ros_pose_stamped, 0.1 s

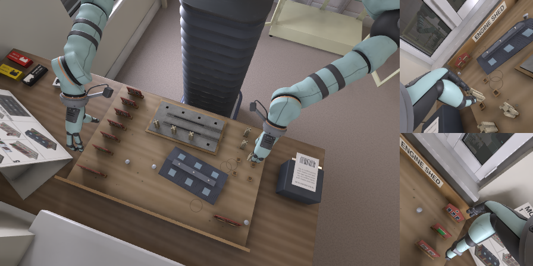R 633 -245 148, 0 0 -100, 100 0 0, 81, tips 13 -10 103, 18 89 104, 3 90 105. L 508 259 100, 3 0 -100, -100 0 -3, 4, tips 13 -27 105, 13 -48 106, 6 -37 54. Base. Camera 770 132 758, -39 -9 -92, -33 94 4
right_pose: {position: {x: 0.6326, y: -0.2453, z: 0.1480}, orientation: {x: -0.707, y: -0.707, z: 0.000, w: 0.002}}
right_gripper: {position: 0.0806}
right_thumb: {thumb_x: 0.0126, thumb_y: -0.0104, thumb_z: 0.1033}
right_index: {index_x: 0.0178, index_y: 0.0890, index_z: 0.1043}
right_middle: {middle_x: 0.0034, middle_y: 0.0896, middle_z: 0.1053}
left_pose: {position: {x: 0.5085, y: 0.2590, z: 0.0997}, orientation: {x: -0.706, y: 0.708, z: -0.011, w: 0.008}}
left_gripper: {position: 0.0035}
left_thumb: {thumb_x: 0.0127, thumb_y: -0.0265, thumb_z: 0.1047}
left_index: {index_x: 0.0132, index_y: -0.0485, index_z: 0.1056}
left_middle: {middle_x: 0.0055, middle_y: -0.0368, middle_z: 0.0537}
base: {forward: 0.0000, left: 0.0000, turn_left: 0.000}

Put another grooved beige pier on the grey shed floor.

right_pose: {position: {x: 0.6327, y: -0.2457, z: 0.1478}, orientation: {x: -0.707, y: -0.707, z: -0.001, w: 0.002}}
right_thumb: {thumb_x: 0.0126, thumb_y: -0.0103, thumb_z: 0.1033}
left_pose: {position: {x: 0.5053, y: 0.2130, z: 0.1010}, orientation: {x: -0.707, y: 0.707, z: -0.011, w: 0.008}}
left_gripper: {position: 0.0000}
left_thumb: {thumb_x: 0.0137, thumb_y: -0.0362, thumb_z: 0.1016}
left_index: {index_x: 0.0152, index_y: -0.0402, index_z: 0.1027}
left_middle: {middle_x: 0.0055, middle_y: -0.0378, middle_z: 0.0529}
base: {forward: 0.0001, left: 0.0000, turn_left: 0.000}
